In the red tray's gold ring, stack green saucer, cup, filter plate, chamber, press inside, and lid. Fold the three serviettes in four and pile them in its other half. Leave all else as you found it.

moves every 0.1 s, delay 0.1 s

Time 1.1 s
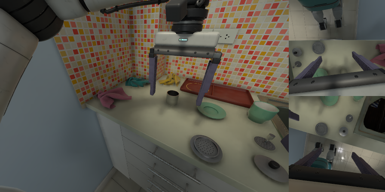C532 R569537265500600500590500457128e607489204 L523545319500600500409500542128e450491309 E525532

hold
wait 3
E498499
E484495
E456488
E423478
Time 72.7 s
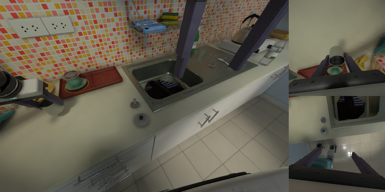C546 R534533302500600500598500519128e602484276 L399588327487591540404500470061e368519236 E488546

L498483537501501500500
L498482538501502500500
L498482538
L498483537501502500500
L497484536
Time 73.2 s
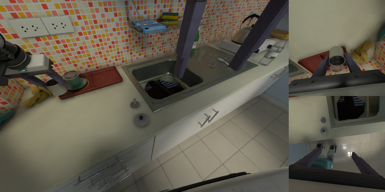C546 R534533302500600500598500519128e602484276 L398578347489591540404500473061e375514251 E488546

L496487535e520494526
L495490535500501501500
L494494533
L493499531501500500500
L492501530
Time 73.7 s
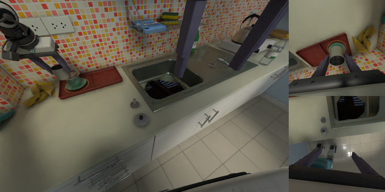C546 R534533302500600500598500519128e601484276 L396572367490591540403500476061e386513266 E488546

L491502528
L493503524
L495505518
L496506511
L498506506
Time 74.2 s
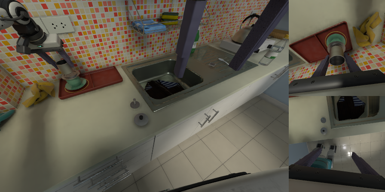C546 R534533302500600500598500519128e601484276 L392574380490591541403500476061e398518278 E488546

L499505503
L500504501
hold
hold
hold
